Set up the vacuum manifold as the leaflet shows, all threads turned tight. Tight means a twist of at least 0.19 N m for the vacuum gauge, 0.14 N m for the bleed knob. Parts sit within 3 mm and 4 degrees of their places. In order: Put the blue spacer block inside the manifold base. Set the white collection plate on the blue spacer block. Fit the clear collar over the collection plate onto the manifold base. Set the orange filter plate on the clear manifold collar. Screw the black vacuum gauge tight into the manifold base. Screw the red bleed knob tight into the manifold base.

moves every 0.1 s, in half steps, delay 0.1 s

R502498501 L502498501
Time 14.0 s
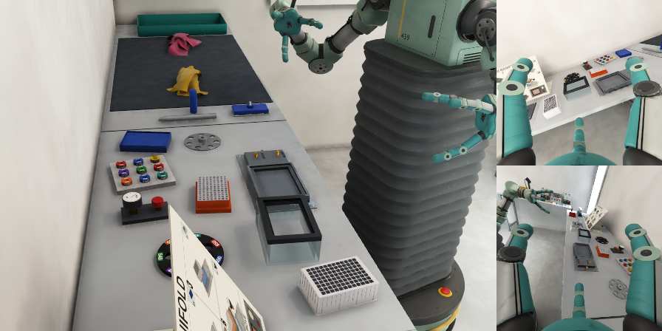C530 R541600625507507400405530496142t500418647i571541647m429541647e578645710 L607606488400507499498478598142t500582647i571459647m429459647e688656527

hold
L500496503502500501500
L500494506504502501500
L499492510507504504500e498500499
L497490513512506505500e501500498
L495488515518506507500
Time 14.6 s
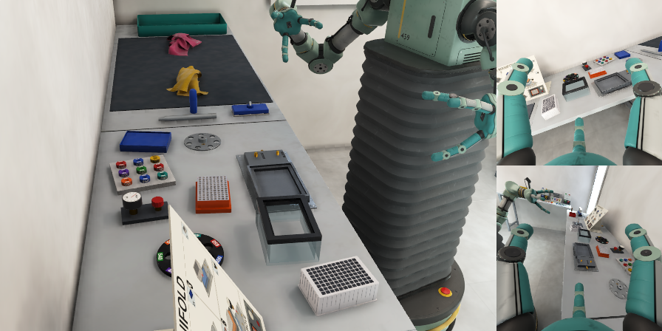C530 R541600625507507400405530496142t500418647i571541647m429541647e578645710 L606606489400506500499476597142t500582647i571459647m429459647e688656527

L494486519520508507500e500500500
L493482523525508508500e500500500
L492480528529510509500e503498500
L492478530533514510500e500500500
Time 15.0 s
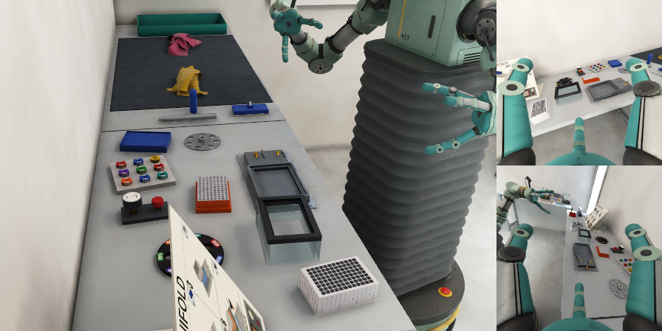C530 R541600625507507400405530496142t500418647i571541647m429541647e578645710 L605604492400502505504464593142t500582647i571459647m429459647e688656527

L494476532538516511500e497500500
L493472533541518511500e497500500
L493470536546520511500e497500500
L493466539549522510500e497500500
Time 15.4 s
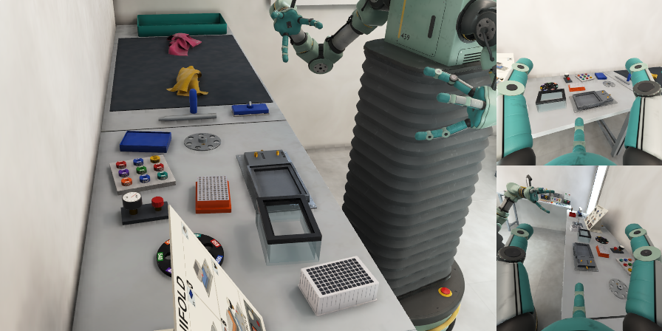C530 R541600625507507400405530496142t500418647i571541647m429541647e578645710 L604600497401494514515445582142t500582647i571459647m429459647e688656527

L496466539553524509500e497502500
L499464541556528508500e497502500
L500462540562530508500e497502500
L503460539566534506500e497502500
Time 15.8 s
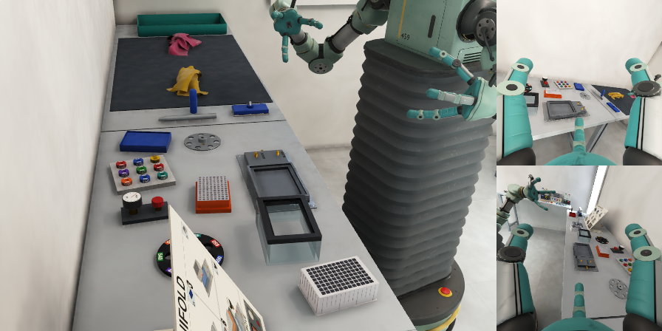C530 R541600625507507400405530496142t500418647i571541647m429541647e578645710 L602594505405482524529423557142t500582647i571459647m429459647e688656527

L504458538569536506500e497502500
L507456538573540504500e497502503
L508456533575544501500e497500500
L511454530579550499500e496500502
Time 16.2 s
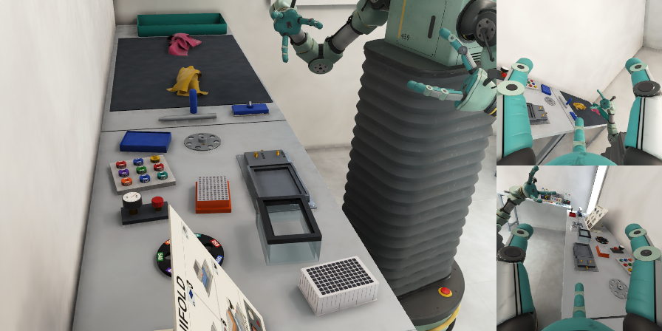C530 R541600625507507400405530496142t500418647i571541647m429541647e578645710 L603586512412466533540409513142t500582647i571459647m429459647e688656528

L512454526581554498500e496500499
L515454523583556495500e496502502
L514456517585560493500e496502502
L517458511586564492500e496502502
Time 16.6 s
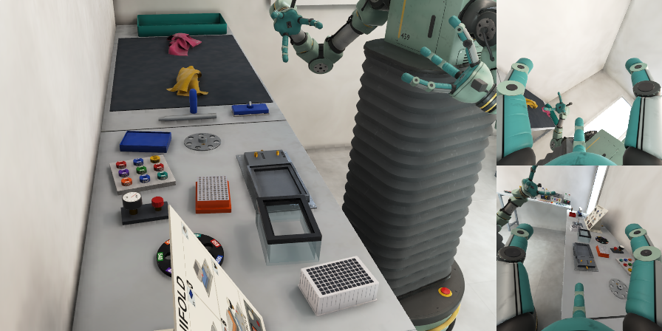C530 R541600625507507400405530496142t500418647i571541647m429541647e578645710 L605578517423449539533416456142t500582647i571459647m429459647e688656528

L515460505587568490500e496502502
L513462498588572489500e496502502
L509464489590576487500e496502499
L504466480593578487500
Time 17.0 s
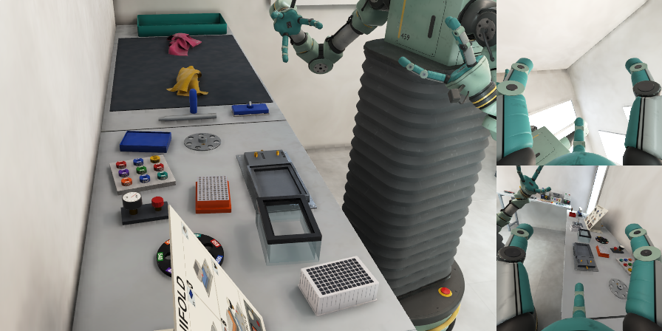C530 R541600625507507400405530496142t500418647i571541647m429541647e578645710 L607570518435433536500453412142t500582647i571459647m429459647e687657528

L496470471594580485500
L487474460597582485500
L472482447600582485500
L451490432605580482500
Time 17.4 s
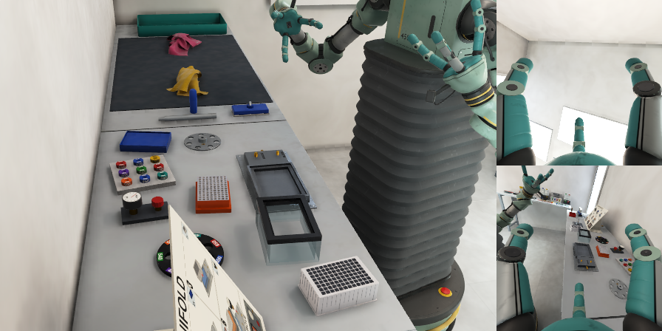C530 R541600625507507400405530496142t500418647i571541647m429541647e578645710 L607564512444421523452509413142t500582647i571459647m429459647e686656527

L428502421606572477500
L410516415600560472500
L400530417591546467500
L396542425579534463500
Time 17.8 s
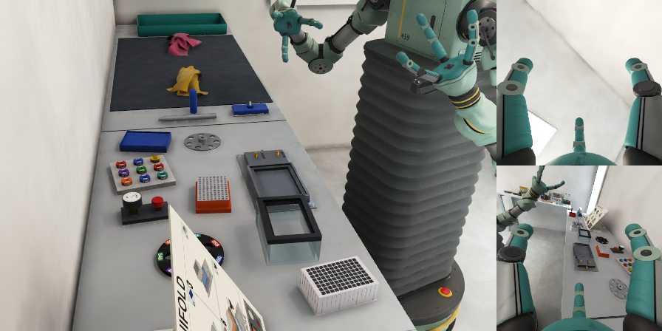C530 R541600625507507400405530496142t500418647i571541647m429541647e578645710 L595565498438422497427559465142t500582647i571459647m429459647e683654521

L398554431570524458500
L402564440563518454500
L409574446558512450500e480456443
L421582454553508448500e480454446
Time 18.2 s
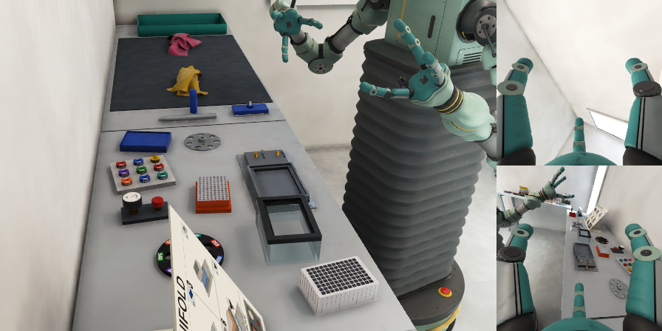C530 R541600625507507400405530496142t500418647i571541647m429541647e578645710 L575575485419445479442581511142t500582647i571459647m429459647e679648511

L434588460550504445500e482454450
L448592466545502444500e483452452
L461594469542500444500
L475596474538496443500
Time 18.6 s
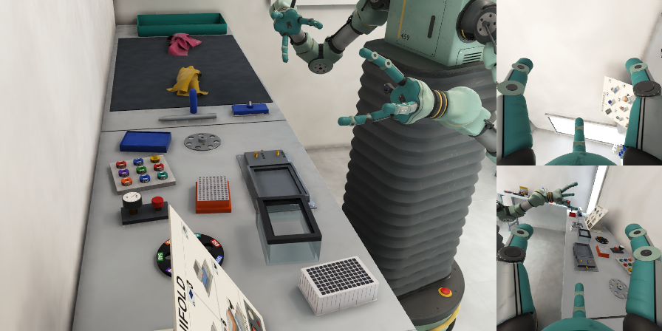C530 R541600625507507400405530496142t500418647i571541647m429541647e578645710 L562591477406482470471587540142t500582647i571459647m429459647e676640503

L490594475535494443500
L505590478531492445500e490452462
L518584479528490445500e492454467
L528578479524490447500e492456469
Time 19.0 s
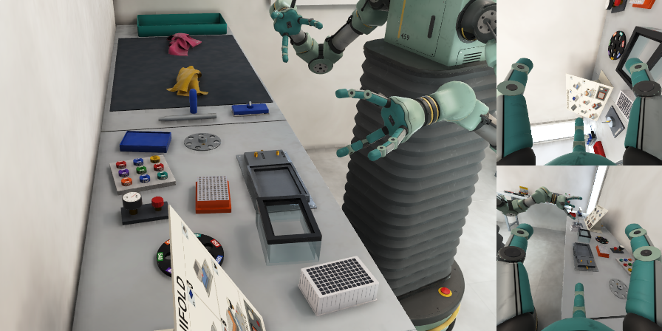C530 R541600625507507400405530496142t500418647i571541647m429541647e578645711 L558610472408522468499581559142t500582647i571459647m429459647e674631495

L539570478522488450500e496454471
L547564479519488450500e496456473
L552554479516486453500e497458476
L557546480512488455500e495460478
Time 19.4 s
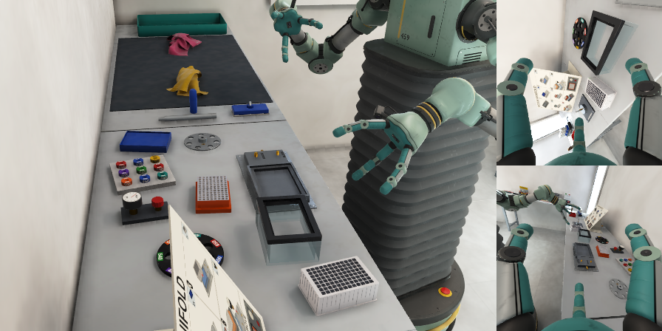C530 R541600625507507400405530496142t500418647i571541647m429541647e578645711 L565625468422554467518569570142t500582647i571459647m429459647e674623490

L561538478509488458500e498464480
L562532479508488460500e499466483
L561524481508488462500e497468485
L561518481506488465500e499468486
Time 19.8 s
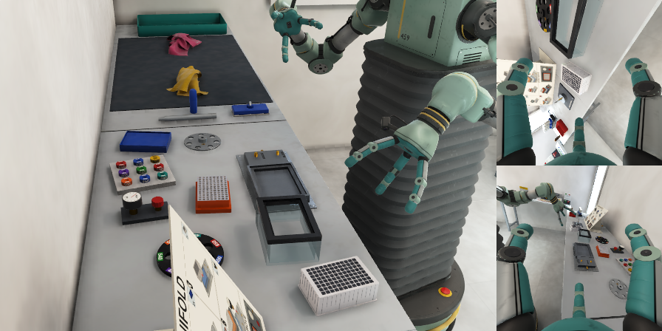C530 R541600625507507400405530496142t500418647i571541647m429541647e578646710 L576634464442574467529557577142t500582647i571459647m429459647e675616486

L557514483505488470500e499474489
L554510483502490473500e501476490
L550506485501492474500e499480492
L547504485501492477500e498482493
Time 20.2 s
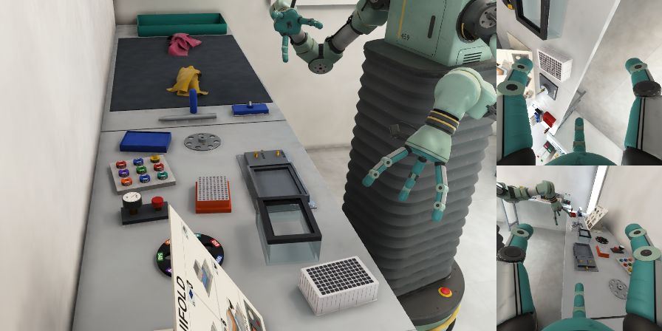C530 R541600625507507400405530496142t500418647i571541647m429541647e578645710 L586637460460585466534549581142t500582647i571459647m429459647e676611484

L542500488501494480500e500484494
L535498490501494483500e498488496
L531498492502496486500
L525498492499496489500
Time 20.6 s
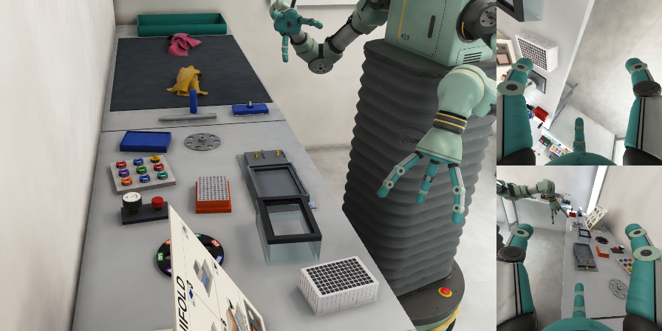C530 R541599625507507400405530496142t500418647i571541647m429541647e578645711 L594638458473590465537543582142t500582647i571459647m429459647e677608483

L520496496499496492500
L513496498
hold
hold
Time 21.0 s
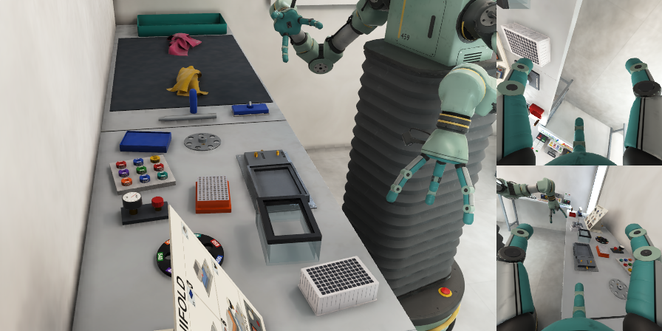C530 R541600625507507400405530496142t500418647i571541647m429541647e578645711 L598638456479591464537541583142t500582647i571459647m429459647e677606482

hold
hold
hold
L503496503
L503494505
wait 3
